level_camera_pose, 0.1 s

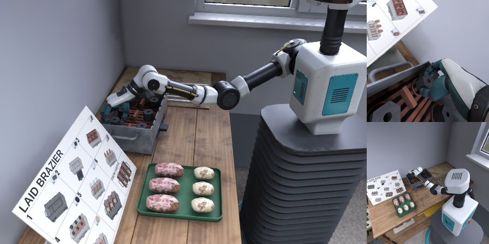R -246 644 930, -22 97 -8, -90 -23 -36, 36, tips 15 21 125, 24 71 125, 6 72 125, -10 43 56, -22 41 51. Base. Camera 1561, 2 57 82, 100 -3 0
R438661482478597492410477464036t500500500i500500500m500500500r500500500l500500500 B500500500

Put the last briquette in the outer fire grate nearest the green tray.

R439663483482598493409480463021t501511498i499495499m501495499
